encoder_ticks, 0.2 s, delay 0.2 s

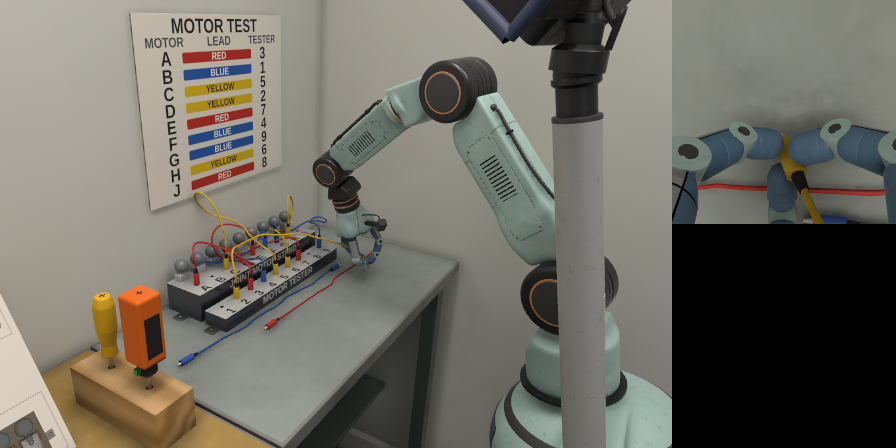R joints 12 22 97 -17 61 -49, 420 -162 39, -24 -25 -94, 64 69 -34, 7, tips 0 -9 142, 12 5 133, -12 5 133. Torso joints 136. Base. Camera -106 853 587, 48 -79 -37, -85 -53 3
2181,2299,3155,1860,2742,1488,7,0,-9,142,12,5,133,-12,5,133,136,0,0,2048

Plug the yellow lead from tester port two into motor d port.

2179,2290,3129,1897,2765,1497,0,0,-6,139,0,2,125,1,1,123,136,0,0,2048
